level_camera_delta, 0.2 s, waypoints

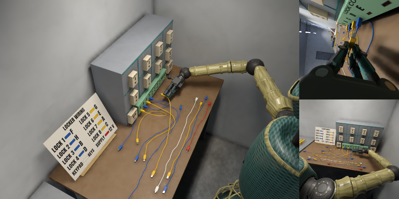R 126 1181 1232, -62 27 -74, 15 96 23, 14. Base. Camera 1265, 0 71 71, 100 0 0

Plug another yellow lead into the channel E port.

R491515504485493509486 B500500500
